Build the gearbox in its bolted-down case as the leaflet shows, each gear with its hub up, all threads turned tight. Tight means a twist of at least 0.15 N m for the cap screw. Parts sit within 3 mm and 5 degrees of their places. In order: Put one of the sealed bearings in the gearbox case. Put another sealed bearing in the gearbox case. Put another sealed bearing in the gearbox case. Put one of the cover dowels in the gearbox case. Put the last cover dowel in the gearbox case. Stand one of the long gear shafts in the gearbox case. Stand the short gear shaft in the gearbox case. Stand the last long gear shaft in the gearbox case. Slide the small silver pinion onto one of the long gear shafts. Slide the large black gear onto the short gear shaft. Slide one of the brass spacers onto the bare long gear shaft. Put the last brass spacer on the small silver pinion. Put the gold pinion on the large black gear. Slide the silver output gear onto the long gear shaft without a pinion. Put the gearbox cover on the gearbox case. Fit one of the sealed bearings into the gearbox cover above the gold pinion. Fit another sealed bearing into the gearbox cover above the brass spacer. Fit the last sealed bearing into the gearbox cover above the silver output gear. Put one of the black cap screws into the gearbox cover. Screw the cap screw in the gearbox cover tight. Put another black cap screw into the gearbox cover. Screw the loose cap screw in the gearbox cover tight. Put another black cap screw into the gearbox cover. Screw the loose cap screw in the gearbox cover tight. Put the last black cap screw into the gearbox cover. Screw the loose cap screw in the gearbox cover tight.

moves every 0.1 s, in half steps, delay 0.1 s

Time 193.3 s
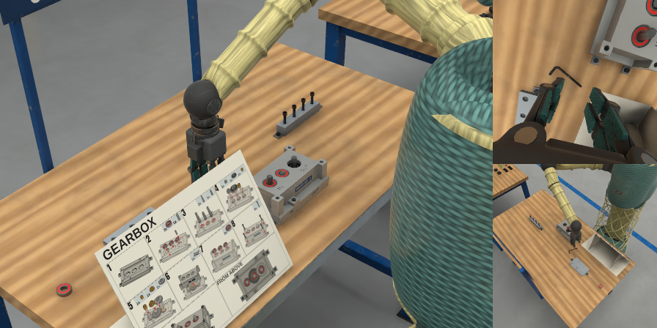C538 R466786599500600501577500436047e551669659

R416518428
R416518428
R416520428
R414518428
R413518432
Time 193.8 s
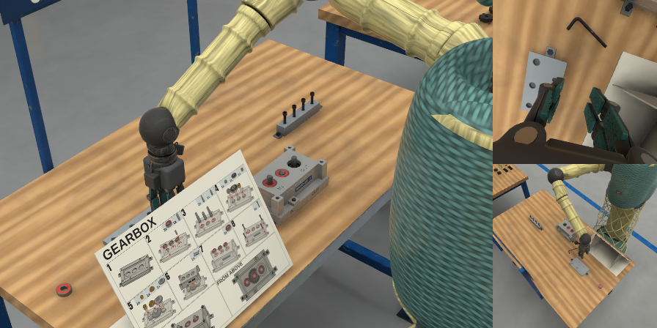C538 R446790581500600500577500437047e533674645

R413518432
R411518431
R411516433
R411516435
R409516437
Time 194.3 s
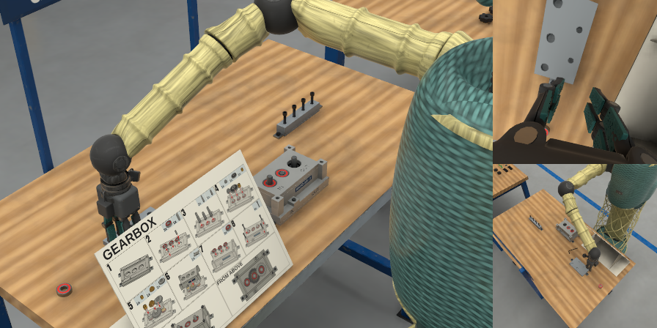C538 R422795563501600500577500436047e514684624

R409516437
R411518437
R414516442
R421512451
R440510463
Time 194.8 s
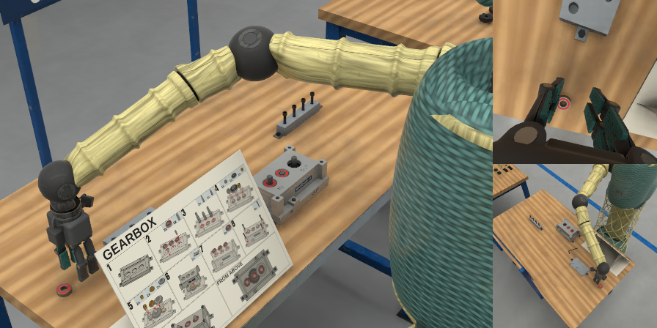C538 R398799547501600500577499436047e500698598

R459508475
R479502488
R494500497
hold
hold
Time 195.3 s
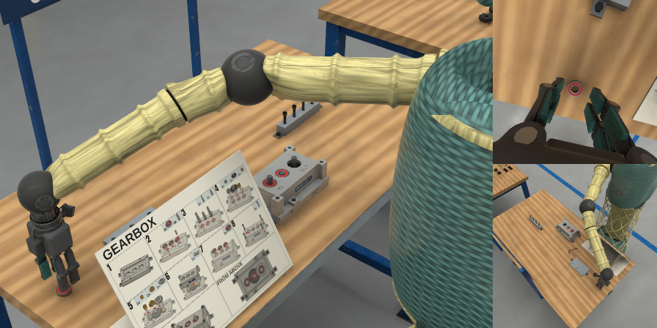C538 R391800542500600500577500436047e496704585

hold
R500516500500500500496
R500532500
R502536500
R500530502
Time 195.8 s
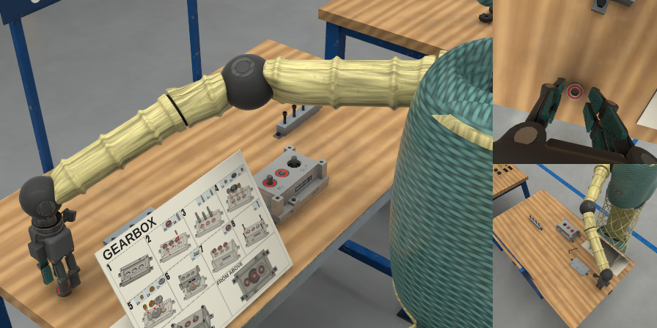C538 R391804542500600500577500436043e496706584

R500522502
R502512500
R500504500
hold
hold
